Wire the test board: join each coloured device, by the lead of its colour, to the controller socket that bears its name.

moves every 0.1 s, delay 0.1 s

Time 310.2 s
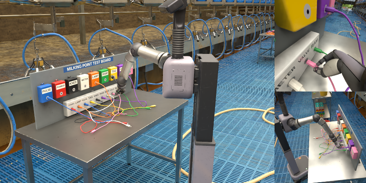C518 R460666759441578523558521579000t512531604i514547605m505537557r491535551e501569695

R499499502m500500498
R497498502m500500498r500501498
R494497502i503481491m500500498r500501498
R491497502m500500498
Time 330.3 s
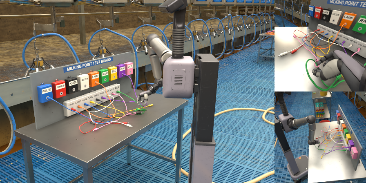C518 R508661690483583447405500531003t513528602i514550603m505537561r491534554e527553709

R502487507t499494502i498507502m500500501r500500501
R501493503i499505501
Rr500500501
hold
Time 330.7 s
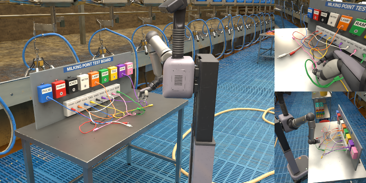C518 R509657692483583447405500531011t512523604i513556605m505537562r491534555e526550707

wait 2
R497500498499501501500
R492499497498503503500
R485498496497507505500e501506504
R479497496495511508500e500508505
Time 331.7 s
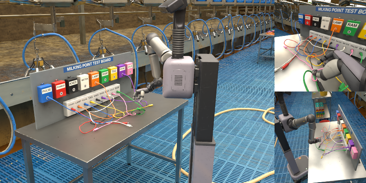C518 R496656691459574446415490552012t512522604i513556605m505537562r491534556e527556710

R467491508491532515500e505522512
R471490514491536514500e507522512
R479491518492539512500e508523512
R487493523493541509500e511523512
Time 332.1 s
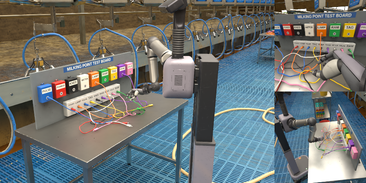C518 R484652695428558462445485582012t512522604i513556605m505537562r491534556e529563714

R497496525493543506500e510523511
R507499526493544502500e511524509
R517502524494544498500e511521509
R526504520494542494500e511519507
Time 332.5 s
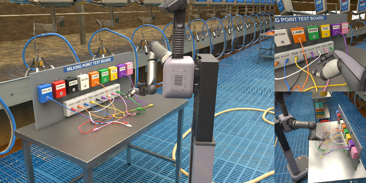C518 R482651706414551501496490599012t512522604i513556605m505537562r491534556e533571718

R530507515493539490500e506513504
R528510510491534488500e496503499
R525512506490529488500e486494494
R522511503490526490500e480487491
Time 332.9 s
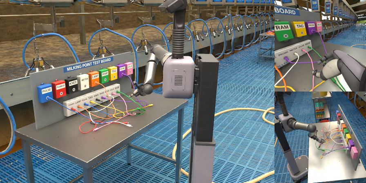C518 R493654712429562533540497591012t512522604i513556605m505537562r491534556e533573718

R522509501491524491500e479485489
R521506499492524493500e480486488
R521504496494522494500e481487488
R519501494495521495500e485490489
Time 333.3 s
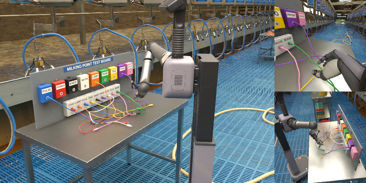C518 R501657713448573544566501575012t512522604i513556605m505537562r491534556e525568714

R516499493497518496500e486490490
R514498493498516497500e489492492
R511499494498513497500e491494493
R508499495499509498500e494496495
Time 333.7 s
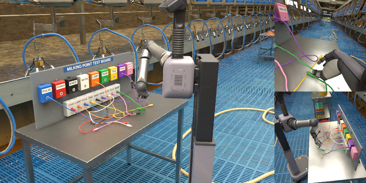C518 R507658711462577552581501559012t512522604i513556605m505537562r491534556e521565711

R505499496499505499500e497497497
hold
hold
hold
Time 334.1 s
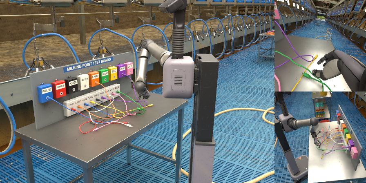C518 R509658710466578553584500554012t512522604i513556605m505537562r491534556e520565710

hold
R499508500t501491500i500509500
R499518501501501500500t501489500i500511500
R498530503t500490500
R497535504
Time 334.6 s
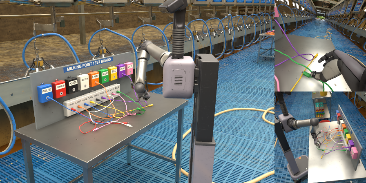C518 R509665711467577554585500553027t513512604i513567605m505537562r491534556e517569710

R497531504
R498523504t500499500
R499513502
hold
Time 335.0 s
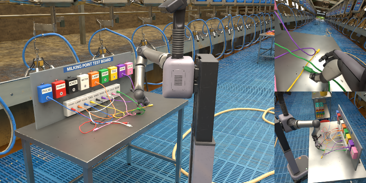C518 R508673713467577554585500553029t512511604i513567605m505537562r491534556e512577708

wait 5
R500499500
hold
hold
R500499499
hold
hold
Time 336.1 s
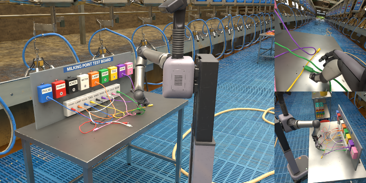C518 R508673713467577554585500553029t512511604i513567605m505537562r491534556e512577708

R498498499500499499500t500509500i500492500
R495497499499498499500t500512500i500488500
R492497500t500512500i500488500
R491497501500499500500t500503500i500497500
R491499502t501511497i501490497m500500498r500500498
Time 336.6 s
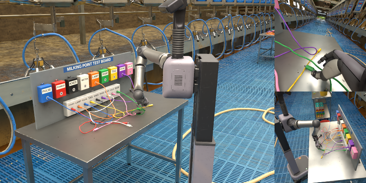C518 R505672713466578553584500554012t513522605i513556605m505537562r491534556e512575708

R492500503t500501500i500499500m500500501r501500500
R494503504t501509498i501491498m500500499r500500499
R495505504t499498501i499502501m500500501r500500501
R496508504t500505499i500496499r499500500
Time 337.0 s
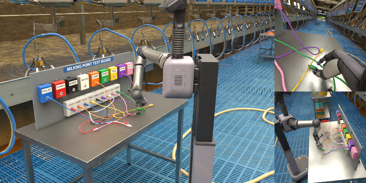C518 R503673715466578553584499554002t513528603i514550604m505537561r492534555e512576708

R498510504t499496501i499505501m500500501r500500501
R500511504t500497501i500503501
R502511504
R504509505i500501501
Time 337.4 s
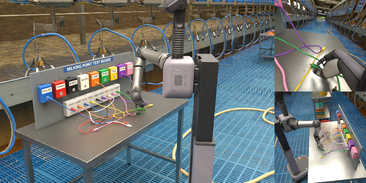C518 R503677716466578553584499555007t513525604i513554605m505537562r492534556e511579707

R505508505
R504508504
R503508503i499500500
R501507501
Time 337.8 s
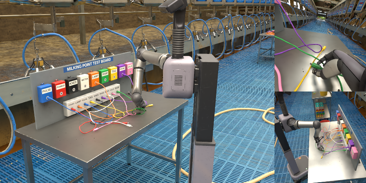C518 R504680718466578553584499555008t513525605i513554606m505537562r492534556e511581707

R500504500
hold
hold
Rt499504500i500495500
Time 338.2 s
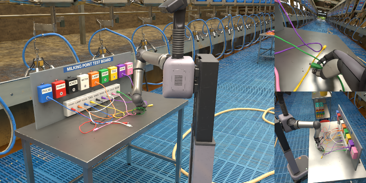C518 R504681718466578553584499555008t514525605i513554605m505537562r492534556e510582707

Rt499505500
Rt499505500i501494500
Rt499502499i500496499
Rt500512497i502487496m500500499r500500499
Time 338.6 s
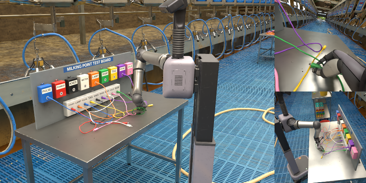C518 R504681718466578553584499555005t514527605i513552606m505537562r492534556e510582707

Rt501521492i504478491m500500497r500500497
Rt502527488i505472487
R500502499m500500497
Ri505474487m500500497r500500498
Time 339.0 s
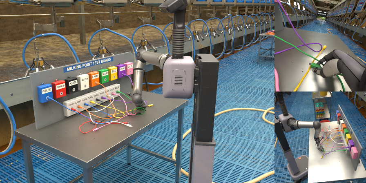C518 R504681719466578553584499555002t514529605i513550606m505537560r492534553e510582707

Rr500500498
Rm500500497r500500498
R499498500
R499494500i504473487m500500498r500500498
